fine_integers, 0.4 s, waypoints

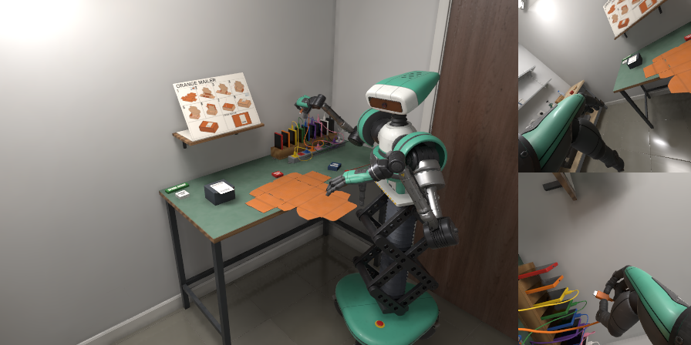R 317 -646 1174, -17 -71 -68, 70 -58 42, 1, tips 18 35 106, 19 59 107, 6 45 63, -10 43 56, -22 42 51. L 371 337 1130, 24 -13 -96, -85 46 -27, 96, tips 15 12 123, 21 -106 124, 4 -106 125, -13 -107 122, -28 -104 102. Base. Camera 771 1446 1763, -8 -90 -42, -99 11 -4
31655,-64607,117378,22471,8365,-5873,140,1831,3528,10566,1884,5879,10714,643,4457,6301,-1039,4270,5610,-2182,4182,5122,37126,33716,112967,-15206,25661,-3497,9600,1507,1201,12308,2111,-10566,12423,401,-10620,12530,-1255,-10690,12154,-2814,-10437,10222,0,0,0

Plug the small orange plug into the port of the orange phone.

31542,-64105,117670,22426,8337,-5861,52,1881,3971,10358,1959,5385,10484,644,4337,6396,-1062,4287,5606,-2120,4129,5140,36976,34144,112891,-15282,25749,-3647,9600,1504,1199,12309,2112,-10566,12424,401,-10619,12530,-1257,-10691,12154,-2815,-10436,10223,410,-980,77
